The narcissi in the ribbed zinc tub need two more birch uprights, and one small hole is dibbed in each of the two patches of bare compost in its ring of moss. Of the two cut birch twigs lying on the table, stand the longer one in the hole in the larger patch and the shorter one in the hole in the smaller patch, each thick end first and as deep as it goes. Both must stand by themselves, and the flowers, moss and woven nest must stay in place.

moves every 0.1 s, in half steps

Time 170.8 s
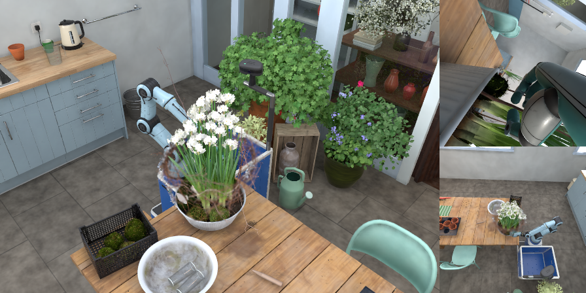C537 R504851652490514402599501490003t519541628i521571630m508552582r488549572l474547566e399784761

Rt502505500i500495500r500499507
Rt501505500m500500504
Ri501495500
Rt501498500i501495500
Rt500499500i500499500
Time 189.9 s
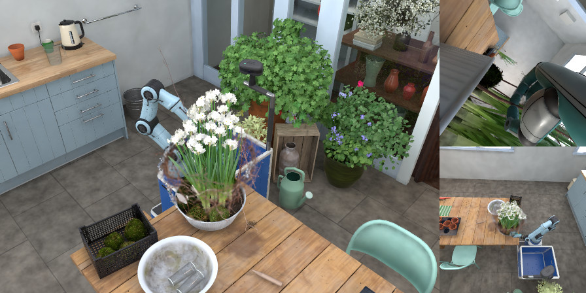C537 R503845655476492403597499476000t520546627i523564629m508553575r488552566l474550560e406781751

hold
R500500500
R500502498t503512494i502489494
R500504498502498500500
R501508496504494501500t503512494i502488494e490508511
R501514496506492501500t502512494i501488493e485510516
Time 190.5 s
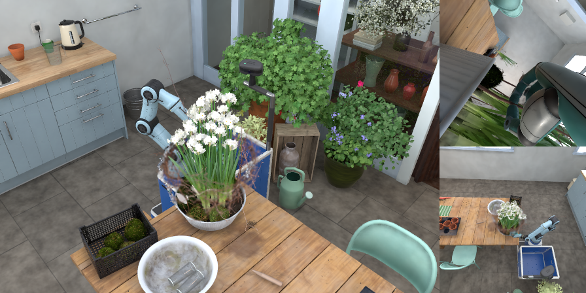C537 R503846654477493403597499477000t521547627i523564629m508553575r488552566l474550560e406782751

R501518494506490501500
R501520496506488501500
R499522496506488499500
R498522498506488499500
R501522496506488501500
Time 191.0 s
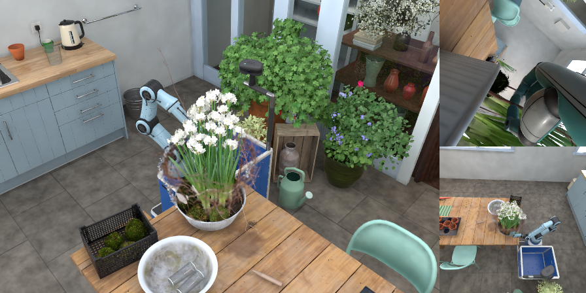C537 R503851653485497401599500485000t521547627i522564630m508553575r488552566l474550560e404784755

R500522498504488501500
R500522498504488501500
R498522500502488500500
R500520500502490500500
R500518500502490500500
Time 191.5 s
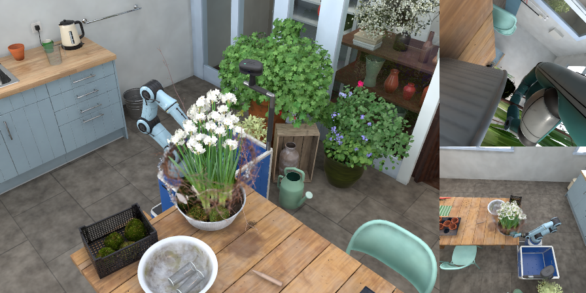C537 R504855653493499400600501493000t520547627i522564630m508553575r488552566l474550560e404786759

R500514500
R500514500
R500510500500498500500
hold
hold
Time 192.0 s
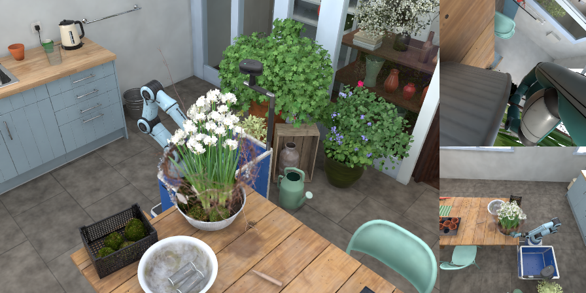C537 R504857653497499400600500497000t520547627i522564630m508553575r488552566l474550560e404787760

hold
R502502502t503509496i502491495
R502500502t501503499i501497499
Rt500499500i499500500
R500498500i500501500
R501492506502500500500t500500499i499501499
R500486514504502501500t500500499i500501499
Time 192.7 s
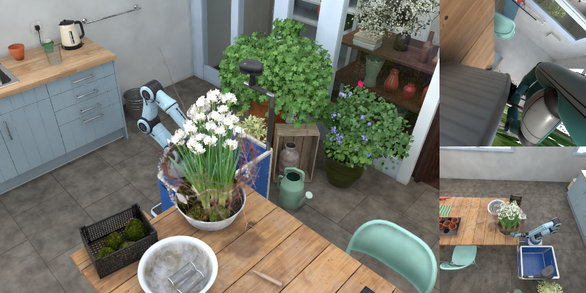C537 R504857653497500400600501497000t519545627i522566630m508553575r488552566l474550560e404787760

R502480529506504499500t500497499i499502499
R503478545508504499500t501492501i499508499m500499504r500498503l500498502
R502484567510506500500t501491501i499510500m500498508r500499504l500498503
R501488585512506500500t501494501i499507500m500499510r500498508l501498507
R500494595512506500500t501498500r500498507l501500505
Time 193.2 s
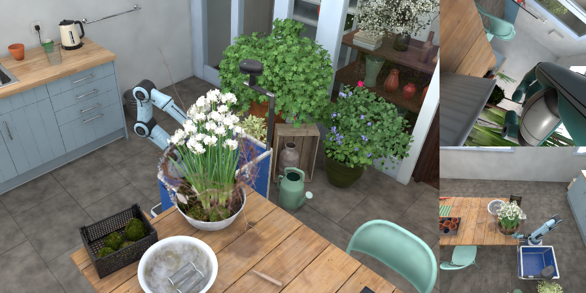C537 R504853666494507400600500494010t520536627i521575630m508551584r488549572l474547565e394784755

R497496599512506500500t500500501m500501505r500500504l501499503e453488412
R498498593512506500500m500500503r500500502l500500502e472490407
R497498585510506500500m500500503r500500502l500500502e489490411
R498500564508506501500r500499504l500500502e502490432
Rr500500502l500500502
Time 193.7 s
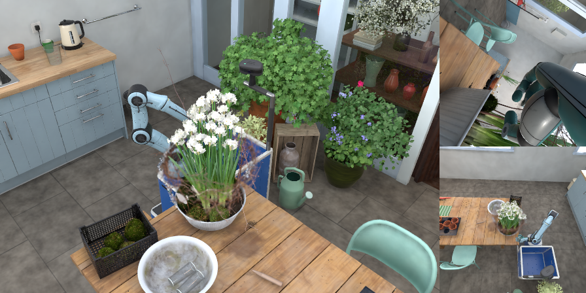C537 R504853683491514401600501491010t520536628i521576630m508551588r488548578l474547569e387782738

R500500514r500499502
Rl501500501
hold
Rl501499501
hold
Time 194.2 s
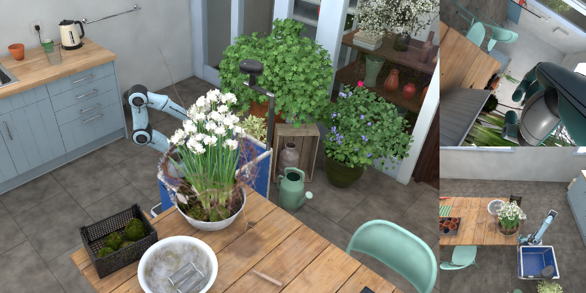C537 R503853684490514402599501490010t520536628i521576630m508551588r488548579l475547571e388781736

hold
hold
hold
hold
hold
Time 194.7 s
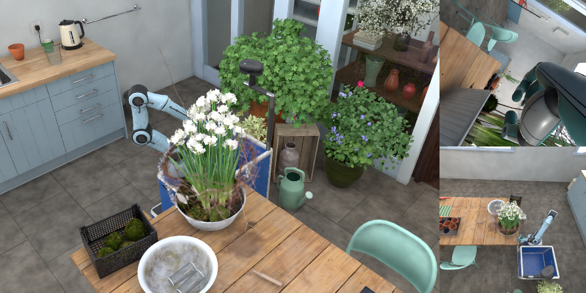C537 R504853684490514402599501490010t520536628i521576630m508551588r488547579l475546571e388781736

done
